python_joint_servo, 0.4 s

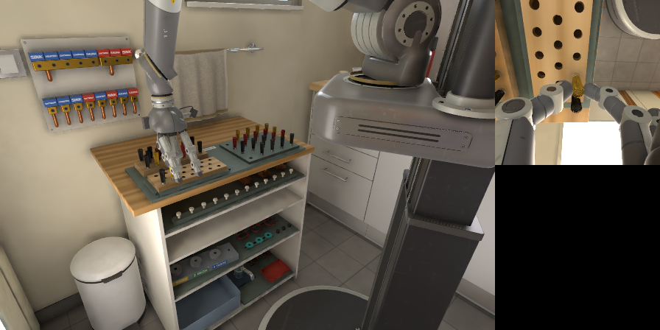R joints -33 59 -40 102 42 52 157, 589 29 90, -5 3 -100, -87 48 5, 12, tips 0 -18 176, 30 110 168, 0 17 178, -30 110 168. Torso joints 869. Base. Camera 63 660 485, 36 -82 -45, -91 -40 1
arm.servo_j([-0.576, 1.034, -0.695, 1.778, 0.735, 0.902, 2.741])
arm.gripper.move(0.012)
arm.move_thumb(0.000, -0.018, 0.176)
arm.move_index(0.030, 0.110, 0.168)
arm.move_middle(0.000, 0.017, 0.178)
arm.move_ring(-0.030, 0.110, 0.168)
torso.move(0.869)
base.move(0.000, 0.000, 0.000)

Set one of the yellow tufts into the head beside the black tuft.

arm.servo_j([-0.571, 1.046, -0.688, 1.773, 0.746, 0.894, 2.738])
arm.gripper.move(0.016)
arm.move_thumb(0.000, -0.021, 0.176)
arm.move_index(0.030, 0.111, 0.167)
arm.move_middle(0.000, 0.020, 0.179)
arm.move_ring(-0.030, 0.111, 0.167)
base.move(0.000, 0.000, -0.001)
